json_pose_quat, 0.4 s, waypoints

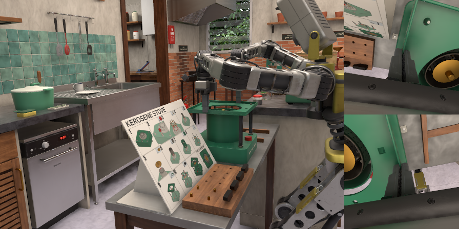R 377 -55 980, -1 0 -100, 1 -100 0, 3. L 451 193 979, 0 0 -100, 1 -100 0, 3. Base. Camera 35 1324 1207, 44 -87 -20, -90 -44 -4
{"right": {"position": [0.377, -0.055, 0.980], "rotation": [0.002, 1.000, 0.007, -0.005], "gripper": 0.003}, "left": {"position": [0.451, 0.193, 0.979], "rotation": [0.001, -1.000, -0.006, -0.001], "gripper": 0.003}, "base": [0.000, 0.000, 0.000]}

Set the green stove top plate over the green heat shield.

{"right": {"gripper": 0.014}, "left": {"position": [0.451, 0.193, 0.978], "gripper": 0.014}}
